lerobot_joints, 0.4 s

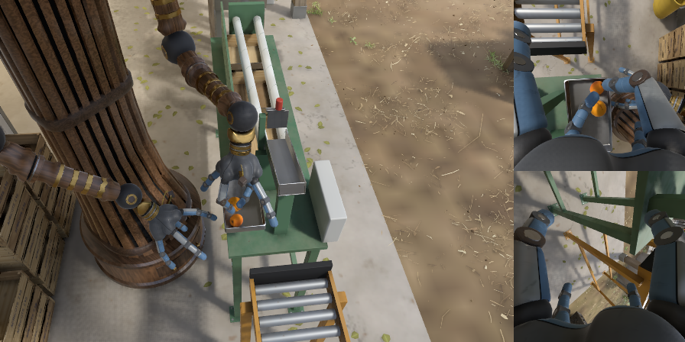R joints 89 23 -141 71 -25 -18 96, 510 -104 -6, 60 28 -75, 79 -34 50, 195, tips 0 -110 179, 109 0 179, 0 109 179, -109 0 179. L joints -2 10 -19 91 19 -80 109, 650 -24 252, 22 -37 -90, -8 -93 36, 15, tips 0 21 172, 136 0 165, 0 -13 169, -136 0 165. Torso joints 650. Camera 1063 -503 1221, -36 50 -78, 79 62 3
{"right_j1.pos": 88.8, "right_j2.pos": 23.4, "right_j3.pos": -141.4, "right_j4.pos": 70.8, "right_j5.pos": -25.1, "right_j6.pos": -18.2, "right_j7.pos": 95.9, "right_grip.pos": 100, "right_thumb_x.pos": 0.0, "right_thumb_y.pos": -109.6, "right_thumb_z.pos": 178.9, "right_index_x.pos": 109.4, "right_index_y.pos": 0.0, "right_index_z.pos": 179.0, "right_middle_x.pos": 0.0, "right_middle_y.pos": 109.5, "right_middle_z.pos": 179.0, "right_ring_x.pos": -109.4, "right_ring_y.pos": 0.0, "right_ring_z.pos": 179.0, "left_j1.pos": -1.8, "left_j2.pos": 10.0, "left_j3.pos": -18.5, "left_j4.pos": 91.0, "left_j5.pos": 18.8, "left_j6.pos": -80.1, "left_j7.pos": 108.8, "left_grip.pos": 8, "left_thumb_x.pos": 0.0, "left_thumb_y.pos": 20.9, "left_thumb_z.pos": 172.2, "left_index_x.pos": 136.4, "left_index_y.pos": 0.0, "left_index_z.pos": 165.0, "left_middle_x.pos": 0.0, "left_middle_y.pos": -13.4, "left_middle_z.pos": 169.2, "left_ring_x.pos": -136.3, "left_ring_y.pos": 0.0, "left_ring_z.pos": 165.0, "t1.pos": 650.2}

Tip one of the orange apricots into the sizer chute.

{"right_j1.pos": 86.5, "right_j2.pos": 22.0, "right_j3.pos": -139.0, "right_j4.pos": 68.7, "right_j5.pos": -24.9, "right_j6.pos": -17.9, "right_j7.pos": 95.5, "right_grip.pos": 100, "right_thumb_x.pos": 0.0, "right_thumb_y.pos": -109.6, "right_thumb_z.pos": 178.9, "right_index_x.pos": 109.4, "right_index_y.pos": 0.0, "right_index_z.pos": 179.0, "right_middle_x.pos": 0.0, "right_middle_y.pos": 109.4, "right_middle_z.pos": 179.0, "right_ring_x.pos": -109.4, "right_ring_y.pos": 0.0, "right_ring_z.pos": 179.0, "left_j1.pos": -1.7, "left_j2.pos": 9.7, "left_j3.pos": -18.4, "left_j4.pos": 91.1, "left_j5.pos": 18.8, "left_j6.pos": -79.7, "left_j7.pos": 108.5, "left_grip.pos": 25, "left_thumb_x.pos": 0.0, "left_thumb_y.pos": 34.3, "left_thumb_z.pos": 178.5, "left_index_x.pos": 145.8, "left_index_y.pos": 0.0, "left_index_z.pos": 157.2, "left_middle_x.pos": 0.0, "left_middle_y.pos": -33.8, "left_middle_z.pos": 178.6, "left_ring_x.pos": -145.8, "left_ring_y.pos": 0.0, "left_ring_z.pos": 157.2, "t1.pos": 650.8}
